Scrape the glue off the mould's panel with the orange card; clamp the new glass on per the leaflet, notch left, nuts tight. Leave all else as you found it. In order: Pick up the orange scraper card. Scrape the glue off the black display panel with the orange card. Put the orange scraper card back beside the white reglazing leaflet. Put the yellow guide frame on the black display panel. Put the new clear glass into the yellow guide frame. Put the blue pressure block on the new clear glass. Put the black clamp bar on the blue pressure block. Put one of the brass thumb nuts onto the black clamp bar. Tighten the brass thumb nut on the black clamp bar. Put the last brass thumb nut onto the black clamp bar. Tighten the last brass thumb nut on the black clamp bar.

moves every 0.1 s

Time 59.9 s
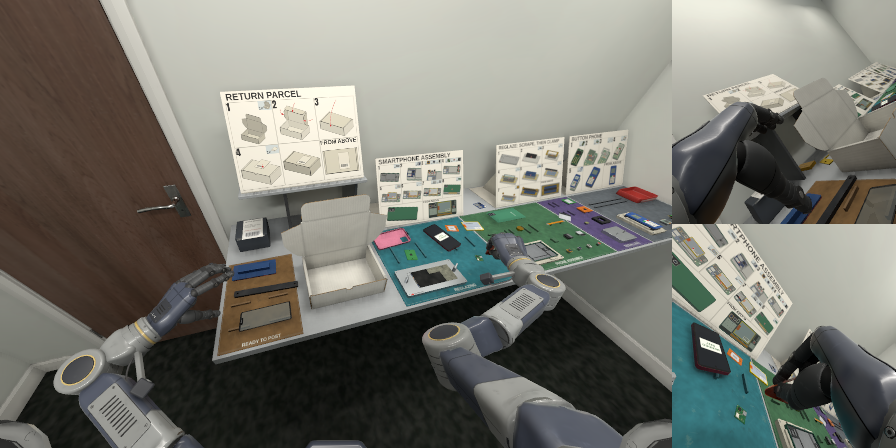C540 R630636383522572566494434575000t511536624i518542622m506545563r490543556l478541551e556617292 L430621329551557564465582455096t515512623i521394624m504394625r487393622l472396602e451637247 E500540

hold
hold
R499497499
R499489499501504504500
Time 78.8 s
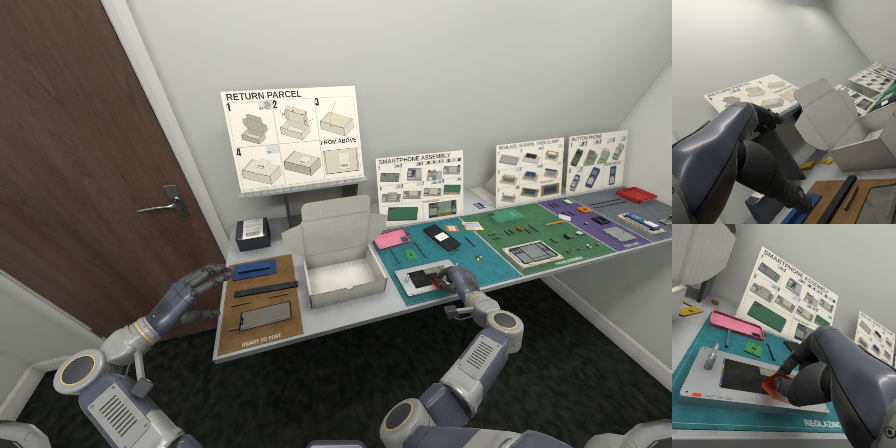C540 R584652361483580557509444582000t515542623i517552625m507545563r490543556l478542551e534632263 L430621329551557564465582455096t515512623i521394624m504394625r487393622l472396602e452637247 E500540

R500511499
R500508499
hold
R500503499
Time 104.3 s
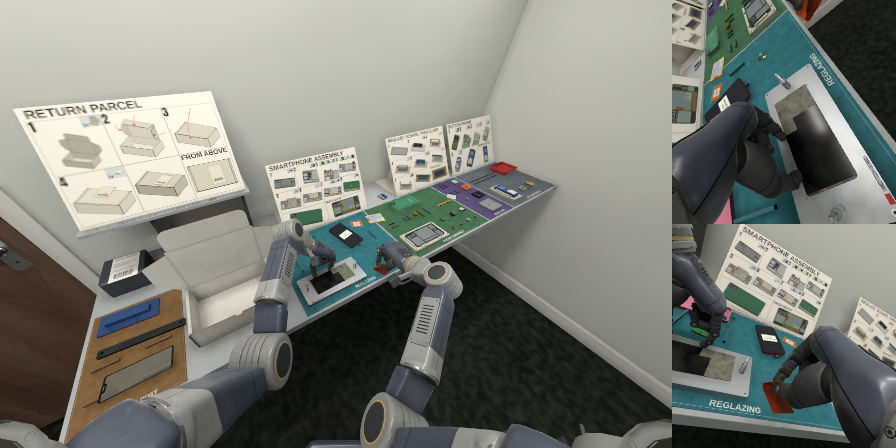C540 R535640369468588534477457587000t514535625i518543621m507545563r490543556l478542551e525628265 L489657374491599494419490443028t515483624i514423626m506456574r490460566l479461560e465617290 E500540

hold
hold
L499499499
L500497499
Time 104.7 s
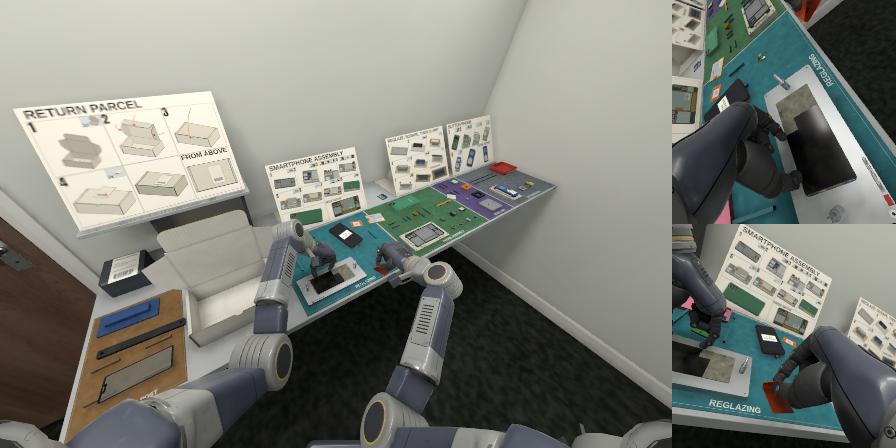C540 R535640369468588534477457587000t514535625i518543621m507545563r490543556l478542551e525628265 L489657374491599494419490443028t515483624i515423626m506456574r490460566l479461560e465617290 E500540

L505496495
L510495490
L513497486
L513499487
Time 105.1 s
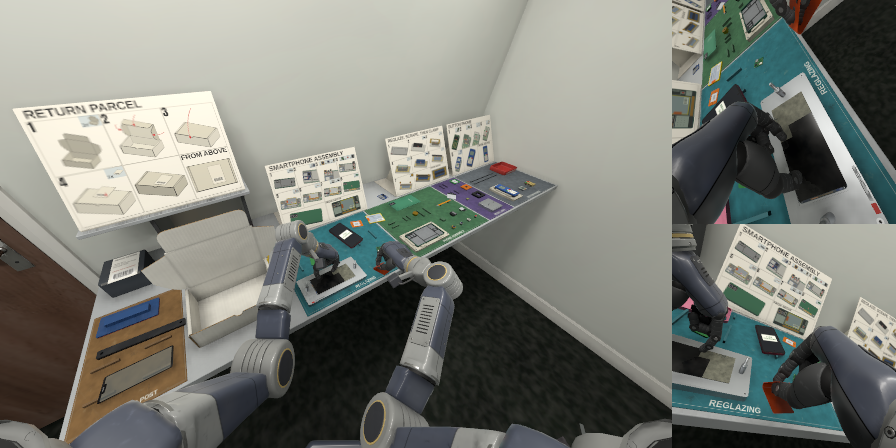C540 R535640369468588534477457587000t514535625i518543621m507545563r490543556l478542551e525628265 L492656371491599494419489443028t515483624i515423626m506456574r490460566l479461560e467619287 E500540

L509502491
L504503495
L501503498
L500502499
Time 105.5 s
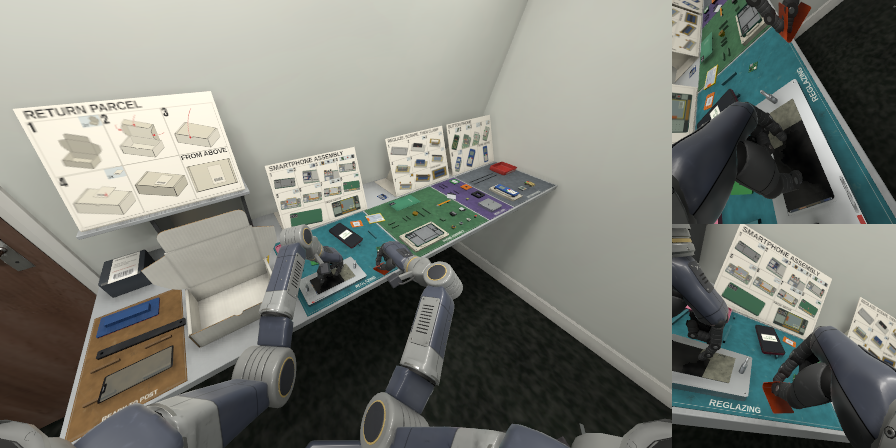C540 R535640369468588534477457587000t514535625i518543621m507545563r490543556l478542551e525628265 L495657369491599494419489443028t515483624i515423626m506456574r490460566l479461560e467620285 E500540

L500502498
L499502497
L498502496
L498502496
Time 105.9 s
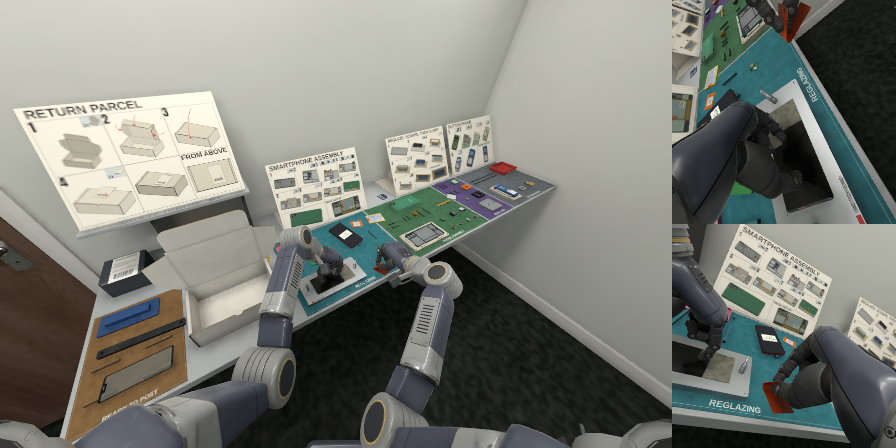C540 R535640369468588534477457587000t514535625i518543621m507545563r490543556l478542551e525628265 L495657368492600495419490443028t515483624i515423626m506456574r490460566l479461560e467620284 E500540

hold
L499502497
Li500501499
hold
Li500502500
L499501498
L498501498
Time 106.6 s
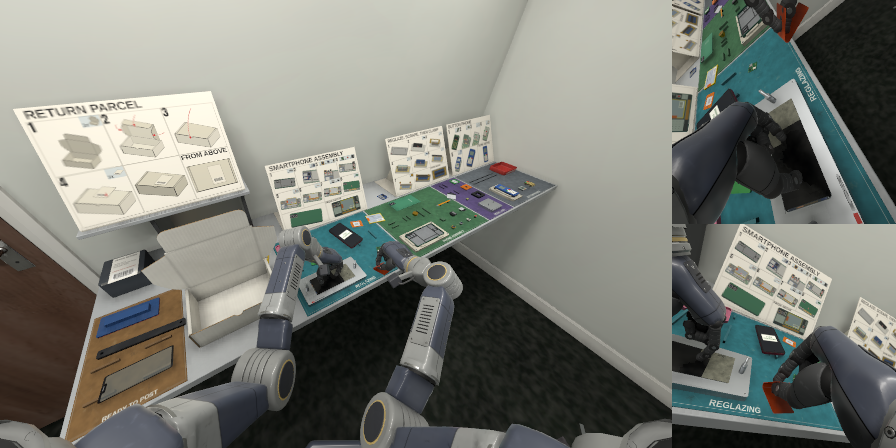C540 R535640369468588534477457587000t514535625i518543621m507545563r490543556l478542551e525628265 L494657368492599494419490443028t515483624i515423625m506456574r490460566l479461560e467621284 E500540

L497501498
L497501498
hold
hold
hold
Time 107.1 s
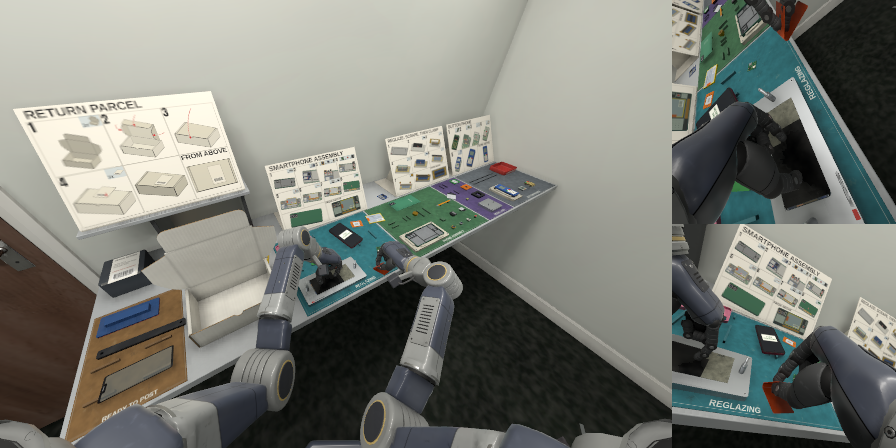C540 R535640369468588534477457587000t514535625i518543621m507545563r490543556l478542551e525628265 L494657367492599494419490443027t515483624i515424625m506456574r490460566l479461560e467621284 E500540

L499497498t500492500i500508500
L498493497500500500500t500488500i500512500
L497493496501499499500t500489500i501512500
R498500498 L495496493501498499500t500498499i500504499
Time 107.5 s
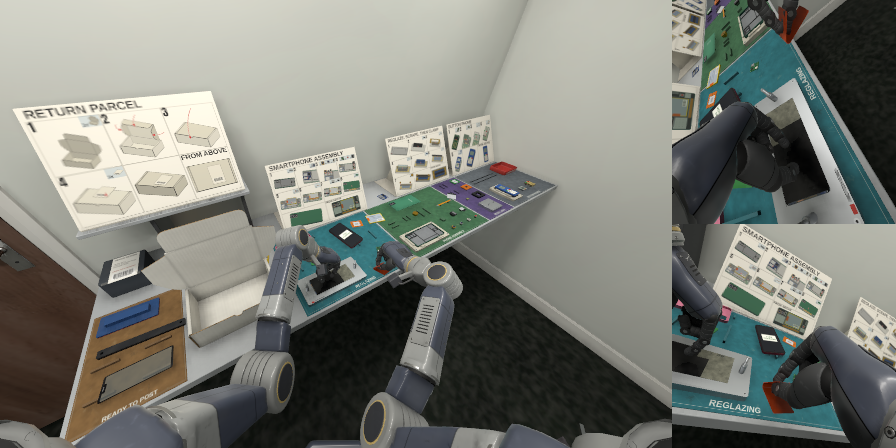C540 R535640369468588534477457587000t514535625i518543621m507545563r490543556l478542551e525628265 L493656366492600495419491442010t515472624i515436625m506457574r490460566l479461560e467622283 E500540

R488502496 L493498491501497498500t501487497i502514496m500500498r500500498l500500498
R477505494 L493498491502497498500t500498500i500503500m500500501r500500499l501500500
R472507493 L492499491502497498500m500500501l500500501
R473507493 L492500491502497498500t500499500i500500501m500500501l500500501
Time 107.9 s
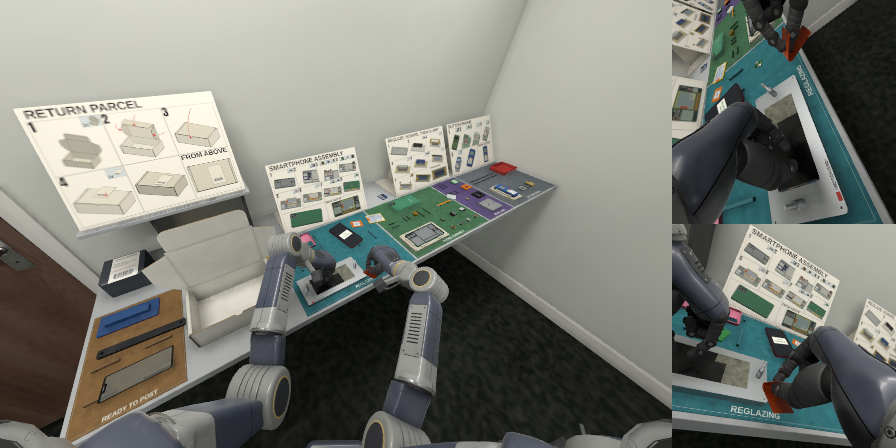C540 R525643367468588534477457587000t514535625i518543621m507545563r490543556l478542551e525630259 L490655363495600497422495438005t515468624i516440625m506457574r490460565l479461560e465625278 E500540

R473507494 L494501492501497498500t502484495i503516494m500500497r500500498l500500498
R474508495e496501488 L495502493501497499500t500498500i500502500m500500499r500500501l500500499
R478508498 L497502496t499505502i498493502m500500501l500500501
R483507500 L499504498500500499500l500500501
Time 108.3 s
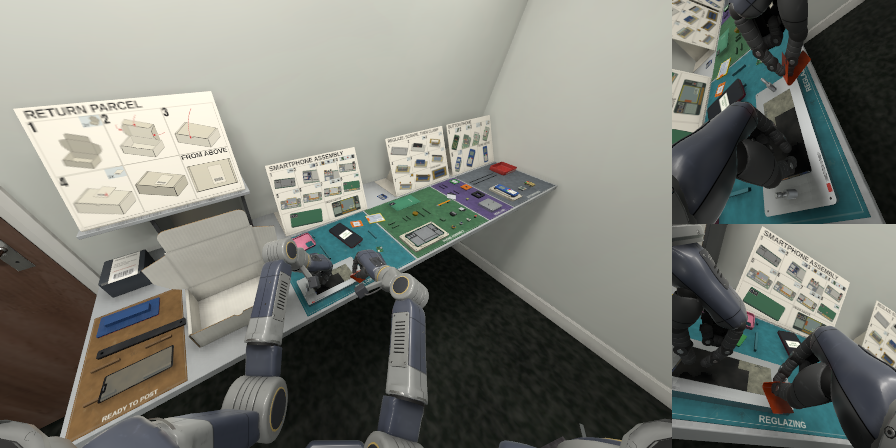C540 R515647366468588534477457587000t514535625i518543621m507545563r490543556l478542551e524630254 L488656361497600498424497435001t515466624i516442625m506457574r490460566l478461559e464628275 E500540

R486508501 L500504499
R486508502 L499505499
R486508502 L500504499i500499500
R488508502 L500504499
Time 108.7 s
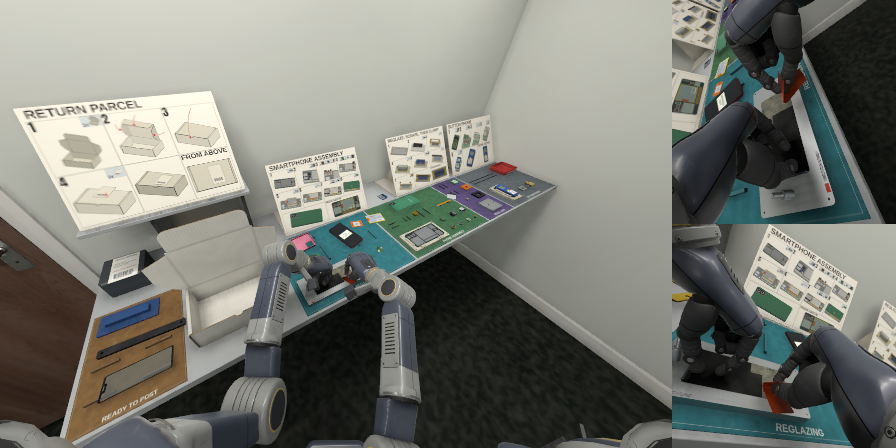C540 R509650367468588534477458587000t514535625i518543621m507545563r490543556l478542551e523630253 L488658361498600498424497436004t515468624i516440625m506456574r490460566l478461560e464628274 E500540

R493505501
hold
L500502498
Li499498501
hold
Li499497501
R497501502500501500500
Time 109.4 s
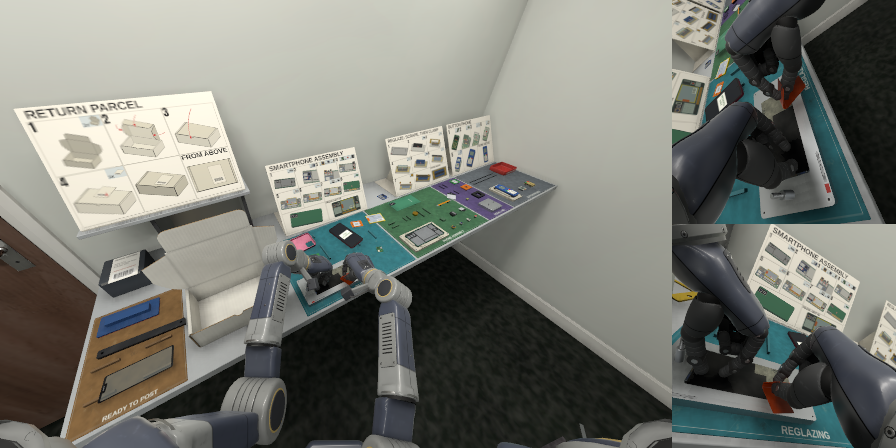C540 R508651368468588534477457587000t514535625i518543621m507545563r490543556l478542551e522630253 L488658361498600498424497436004t515468624i516440625m506456574r490460566l478461560e464628274 E500540

R493504508500502500500
R491506512500502499500 Li499497501
R491507511500502499500 Li499496501
R494506507501502500500
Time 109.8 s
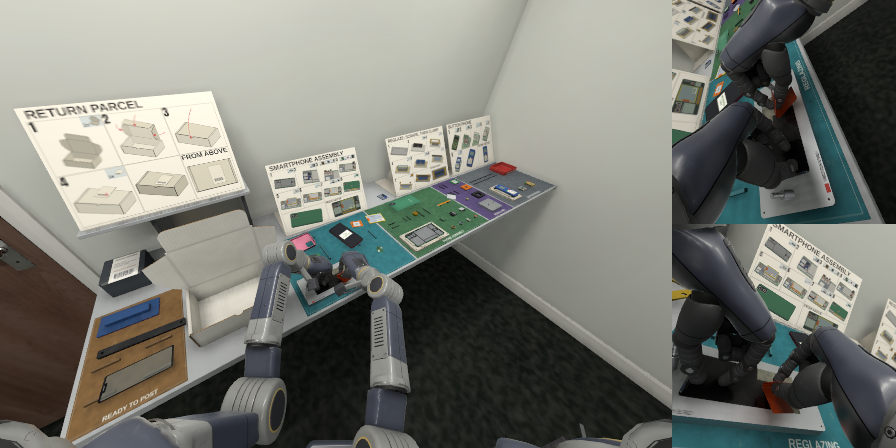C540 R505654372470589535479458588000t514535625i518543621m507545563r490543556l478542551e519628256 L488658361498600498424497436004t515468624i516440625m506456574r490460566l478461560e464628274 E500540

R497506503
R498505504
R494502510
R492499513 Li499496501
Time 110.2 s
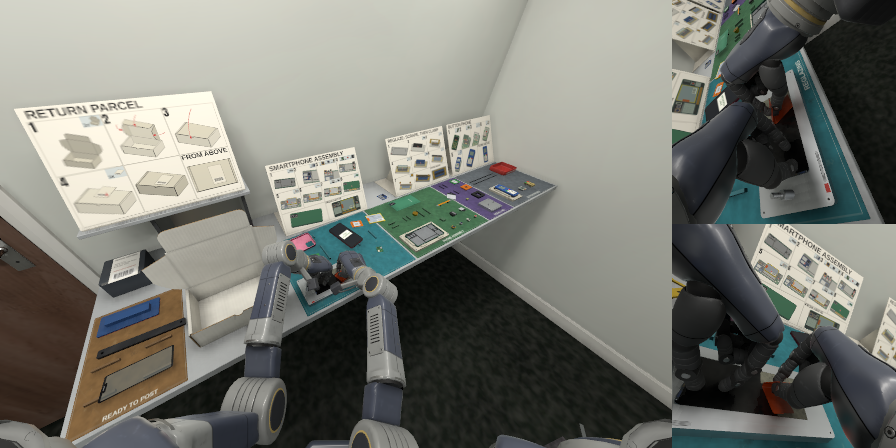C540 R502656376469588536480457588000t514535625i518543621m507545563r490543556l478542551e518627258 L488658361498600498424497436004t515468624i515439626m506456574r490460566l478461560e464628274 E500540

R493499511e490491513
R498499503e494495506 Li499495501
R503499494
R507499489
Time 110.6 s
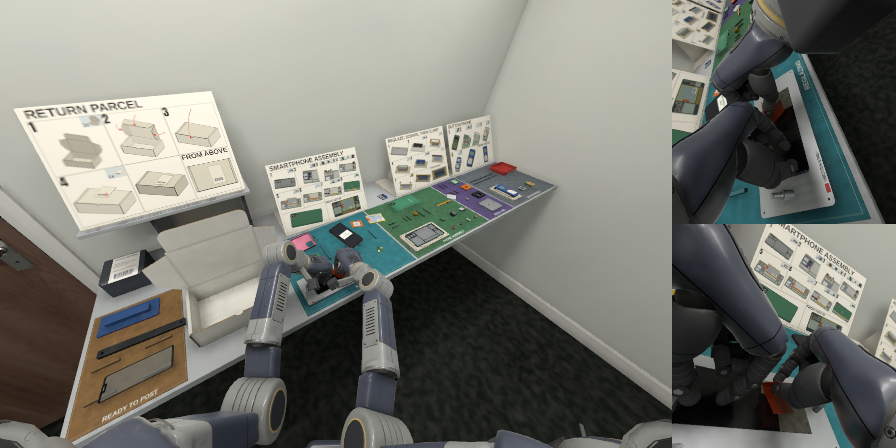C540 R501656377469588536480457588000t514535625i518543621m507545563r490543556l478542551e517625260 L488658361498600498424498436005t515468624i515439626m506456574r490460566l478461560e464628274 E500540

R507500489
R503500497 Li499495500
R498500506
R496499511
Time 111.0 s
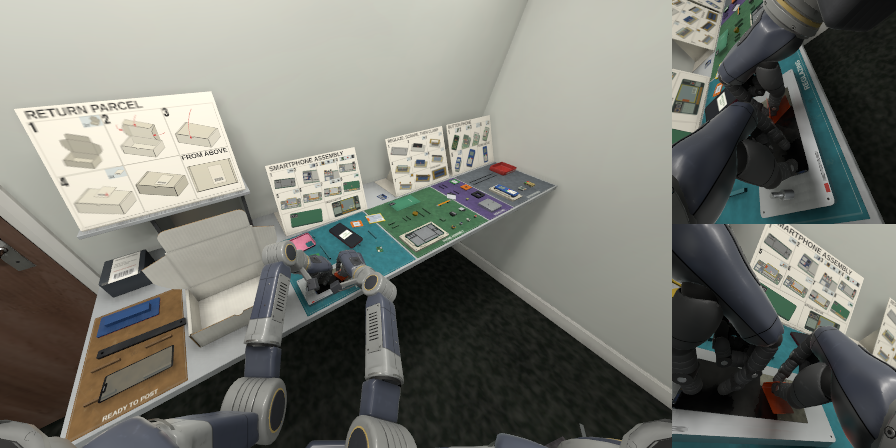C540 R502656377469588536480457588000t514535625i518543621m507545563r490543556l478542551e517626259 L488658361498600498424497436005t515468624i515438625m506456574r490460566l478461560e464628274 E500540

R496500510
R500499502
R506499491500501500500
R511500483 Li499496502
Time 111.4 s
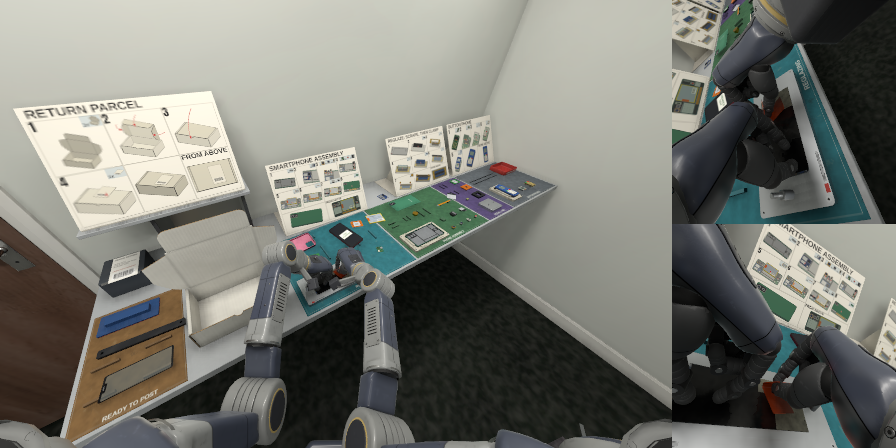C540 R503656377470588536480457588000t514535625i518543621m507545563r490543556l478542551e517626260 L488658361498600498423497436005t515468624i515438625m506456574r490460566l478461560e464628274 E500540

R514500479500501500500
R513500481
R510500486 Li499497501
R506500492
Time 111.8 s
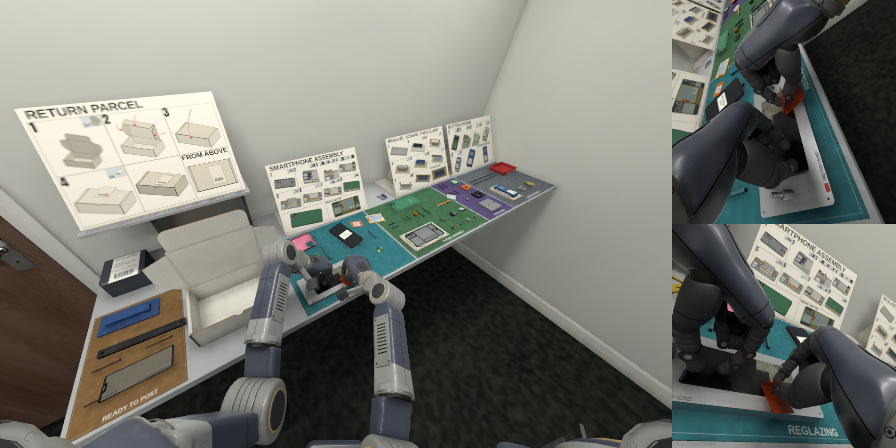C540 R508656370470588536481457588000t514535625i518543621m507545563r490543556l478542551e522630253 L488658361498600498424497436005t515468624i515438626m506456574r490460566l478461560e464628274 E500540

hold
hold
hold
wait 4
R499501502 Li499496500
